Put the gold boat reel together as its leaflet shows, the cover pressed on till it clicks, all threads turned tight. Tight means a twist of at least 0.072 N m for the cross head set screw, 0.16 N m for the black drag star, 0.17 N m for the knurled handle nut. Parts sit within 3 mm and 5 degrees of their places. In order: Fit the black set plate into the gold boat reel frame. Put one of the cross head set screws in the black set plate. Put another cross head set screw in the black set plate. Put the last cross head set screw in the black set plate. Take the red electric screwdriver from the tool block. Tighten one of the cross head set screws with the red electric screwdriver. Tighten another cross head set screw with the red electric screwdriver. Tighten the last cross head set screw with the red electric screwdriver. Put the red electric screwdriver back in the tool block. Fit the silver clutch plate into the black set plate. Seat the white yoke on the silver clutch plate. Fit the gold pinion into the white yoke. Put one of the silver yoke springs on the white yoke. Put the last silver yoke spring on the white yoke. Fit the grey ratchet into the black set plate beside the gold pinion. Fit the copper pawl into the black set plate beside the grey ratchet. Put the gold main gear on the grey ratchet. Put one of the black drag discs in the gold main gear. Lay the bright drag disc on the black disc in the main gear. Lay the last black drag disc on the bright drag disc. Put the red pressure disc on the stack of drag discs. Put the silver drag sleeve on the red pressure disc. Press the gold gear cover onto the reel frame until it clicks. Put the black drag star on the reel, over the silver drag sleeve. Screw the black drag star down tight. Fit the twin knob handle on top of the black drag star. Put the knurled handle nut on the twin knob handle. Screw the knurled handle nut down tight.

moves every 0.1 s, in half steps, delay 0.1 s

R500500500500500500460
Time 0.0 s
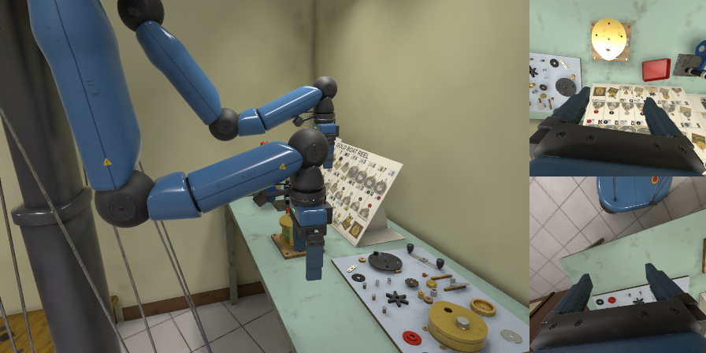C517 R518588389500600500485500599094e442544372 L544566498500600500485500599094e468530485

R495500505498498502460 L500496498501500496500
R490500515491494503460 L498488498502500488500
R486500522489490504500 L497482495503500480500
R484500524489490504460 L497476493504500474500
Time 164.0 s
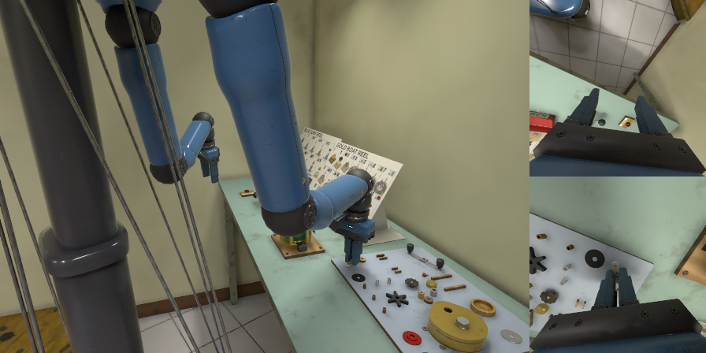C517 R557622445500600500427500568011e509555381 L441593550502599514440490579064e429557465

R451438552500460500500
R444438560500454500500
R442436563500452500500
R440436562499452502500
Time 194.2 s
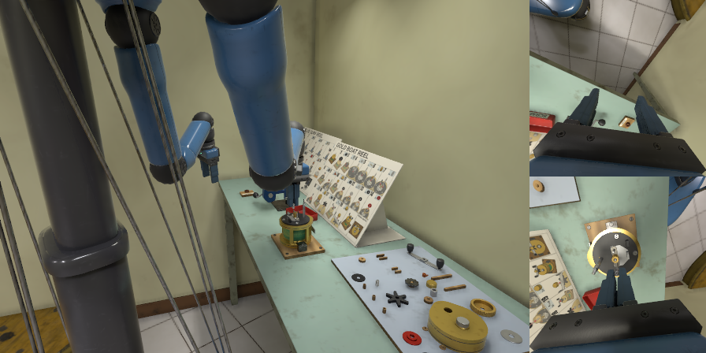C517 R519597488500600500404500472008e503544410 L441593550502599514440490579064e429557465

R501502498
R501506498
R498508499
R498508499
R500508500
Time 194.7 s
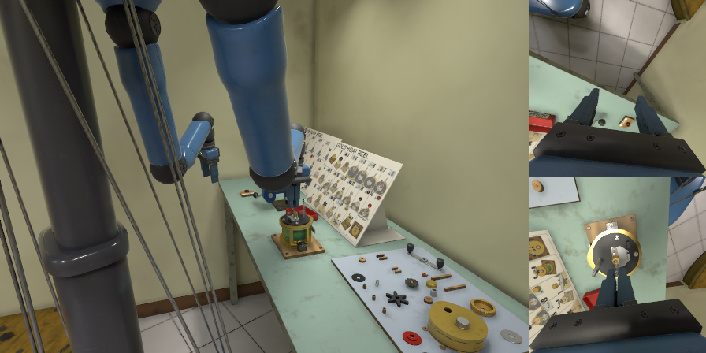C517 R519598488500600500404500472008e503544409 L441593550502599514440490579064e429557465

R500510500
R500512500
R500510500
R500508500
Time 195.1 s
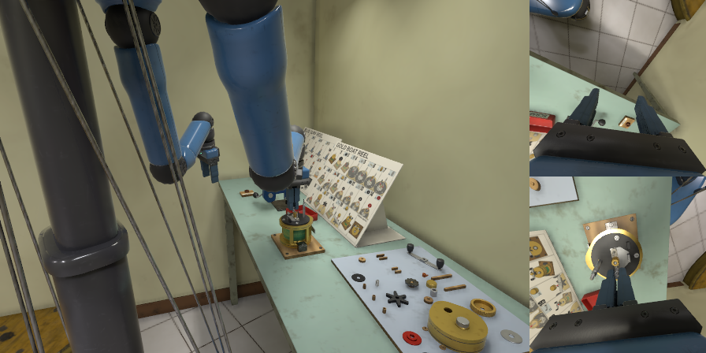C517 R519601488500600500404500472008e503544409 L441593550502599514440490579064e429557465

R500508500
R500508500
R500506500
hold
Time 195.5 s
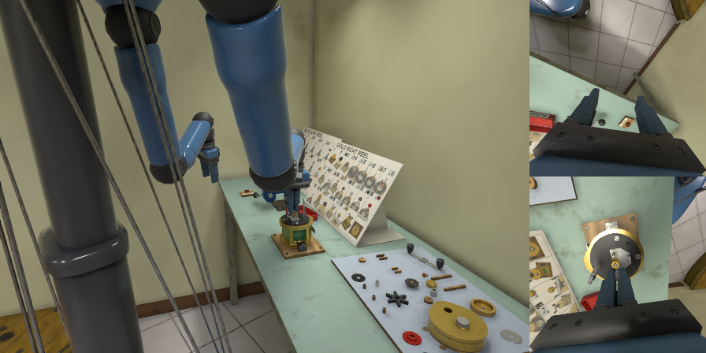C517 R519603488500600500404500472008e503544409 L441593550502599514440490579064e429557465

hold
R500500500500500500506
hold
hold
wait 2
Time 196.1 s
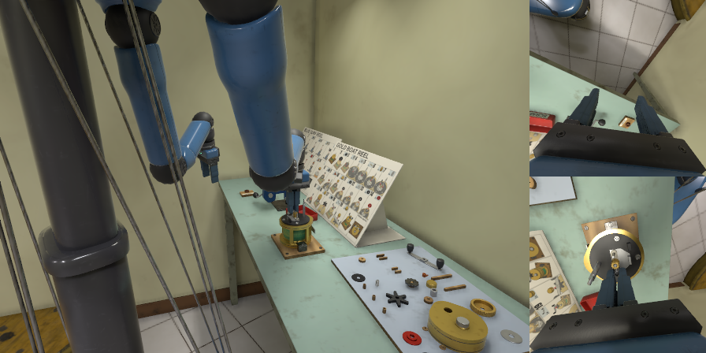C517 R519603488500600500404500472014e503544409 L441593550502599514440490579064e429557465

hold
R500488500
R500468500
R500450500
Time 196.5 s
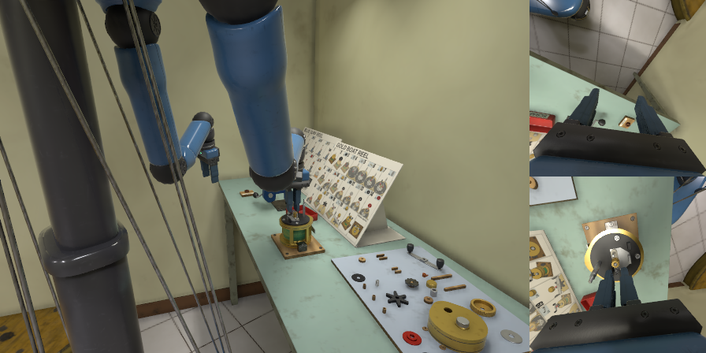C517 R519601488500600500404500472014e503544409 L441593550502599514440490579064e429557465

R498440499
R504446493
R513460482
R523476469498500499517
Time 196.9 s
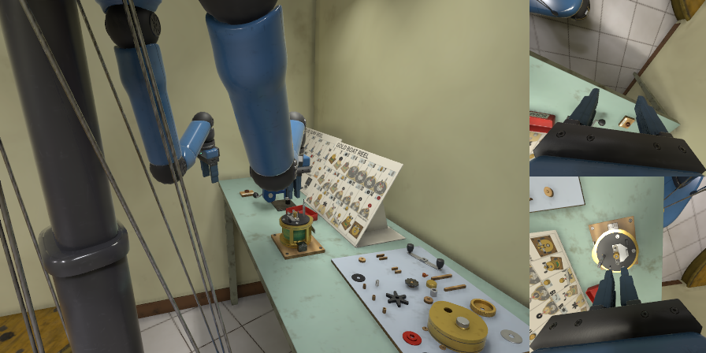C517 R520588486500600501404500472014e504544409 L441593550502599514440490579064e429557465

R532494456
R545508443
R554516432
R559524423500498500500
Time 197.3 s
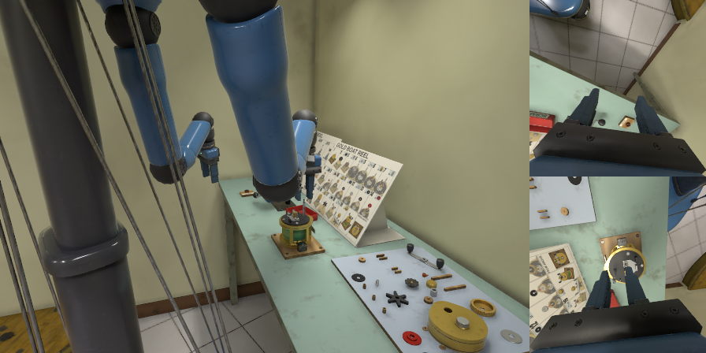C517 R528588476500600500404500471031e505547403 L441593550502599514440490579064e429557465

R560532422
R559536423
R559538423
R559540423500498500500
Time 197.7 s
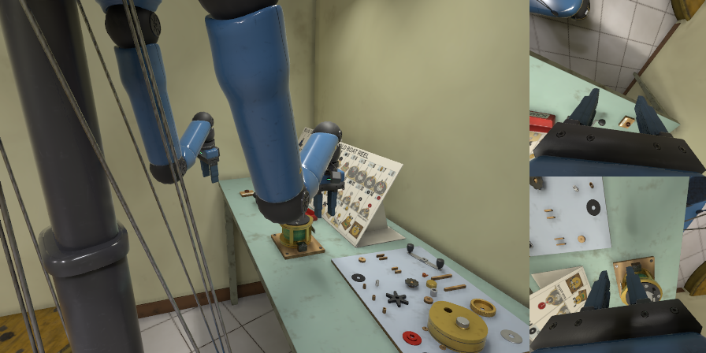C517 R542596459500600500404500471031e507553390 L441593550502599514440490579064e429557465

R559540423
R560540422498498499500
R560538422
R557538427
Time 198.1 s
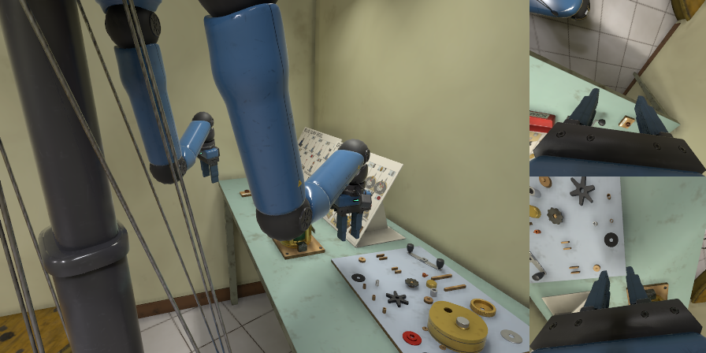C517 R557606439500600500405500469031e507556377 L441593550502599514440490579064e429557465

R552536431
R544532440
R538528451
R527526465
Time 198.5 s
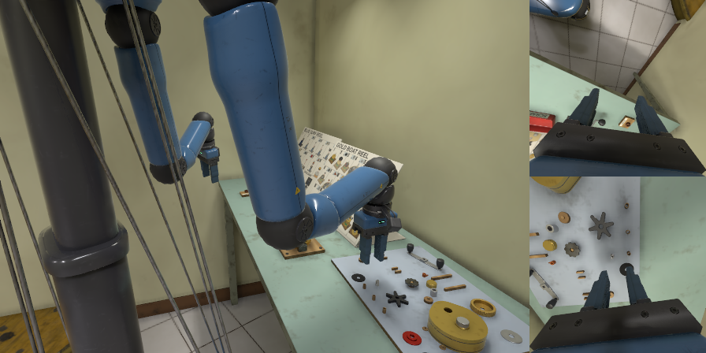C517 R566613427499600500405500469031e507557373 L441593550502599514440490579064e429557465

R516524481
R507518492
R502508497500498500500
hold
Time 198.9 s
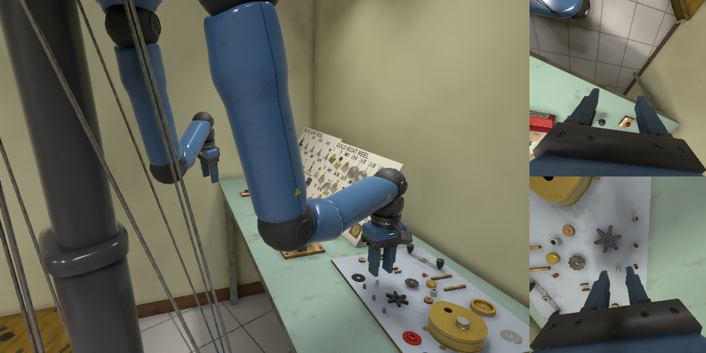C517 R569617423500600500405500468031e508557372 L441593550502599514440490579064e429557465

hold
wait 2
R500510500500500500486
R498522499
R498528499
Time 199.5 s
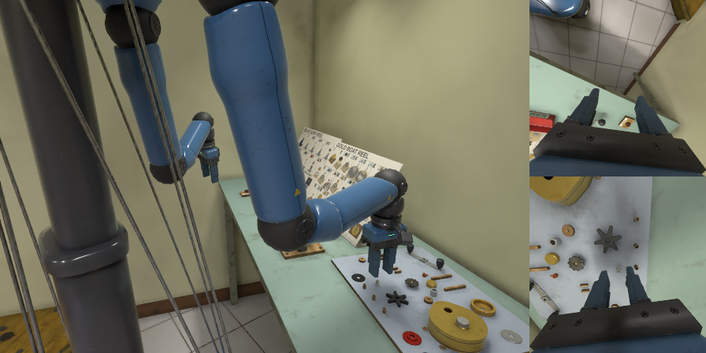C517 R569618423500600500405500468031e508557372 L441593550502599514440490579064e429557465

R500528500
R500524500
R500520500
R500510500
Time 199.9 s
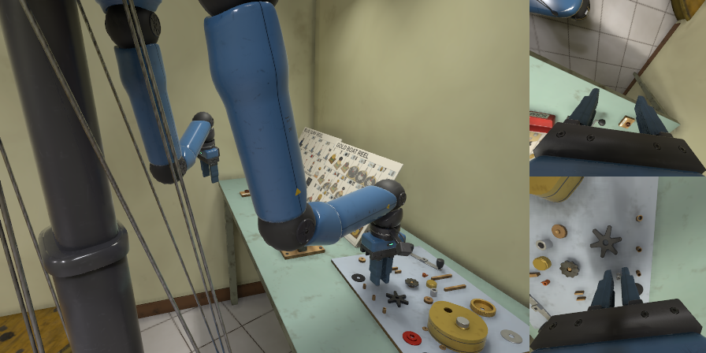C517 R569625423499600500405500468017e508557372 L441593550502599514440490579064e429557465

hold
hold
R501500498500500500490
hold
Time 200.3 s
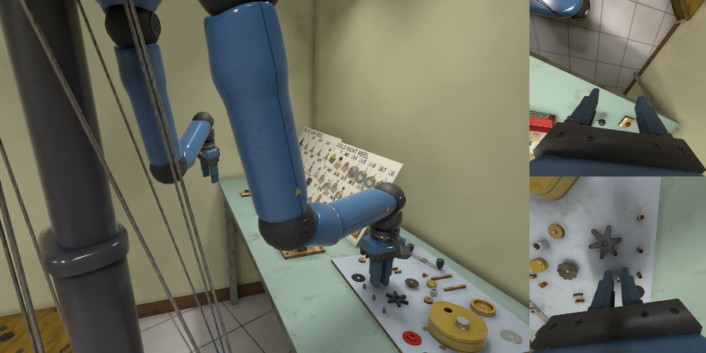C517 R569626423500600500405500468017e508557373 L441593550502599514440490579064e429557465

R500500500
hold
hold
hold
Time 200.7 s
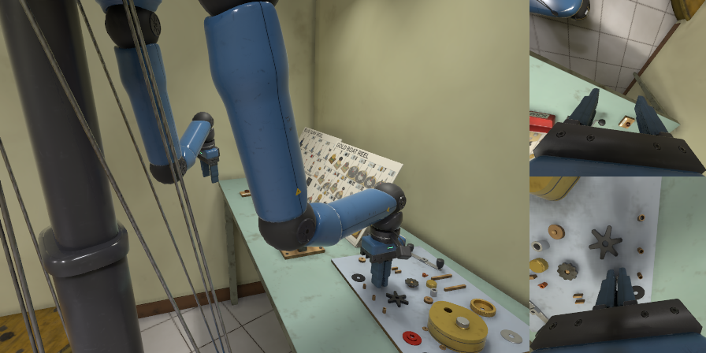C517 R569626423500600500405500468008e508557373 L441593550502599514440490579064e429557465

hold
R500498500500500500497
hold
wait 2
R497480501
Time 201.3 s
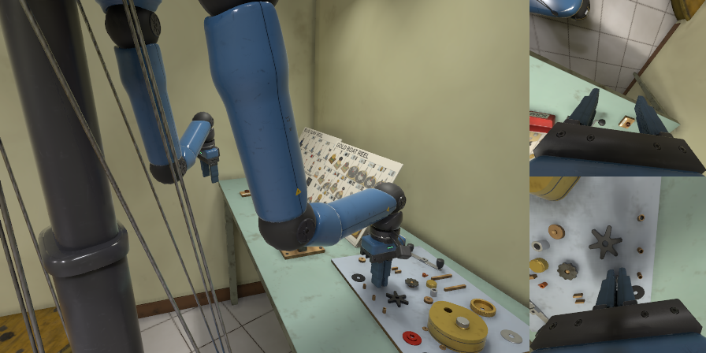C517 R569626423500600500405500468008e508557373 L441593550502599514440490579064e429557465

R495462504
R483458520
R470462536500502500500
R456464551
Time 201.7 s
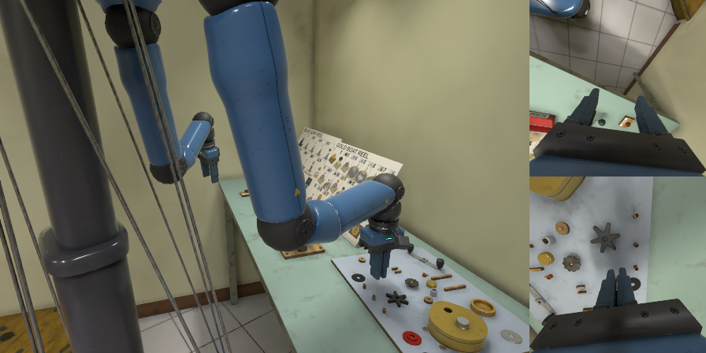C517 R568619425500600500405500468008e507557373 L441593550502599514440490579064e429557465

R446466561
R443464566
R441462570500502500500
R440462571
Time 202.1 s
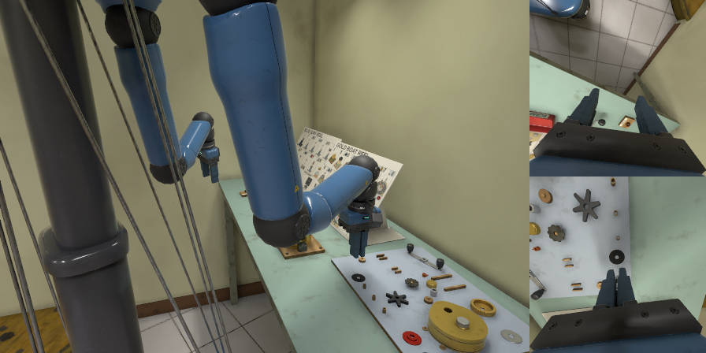C517 R555610440500600500405500469008e505556377 L441593550502599514440490579064e429557465

R439462569
R441462570
R440462571502502501500
R441464570
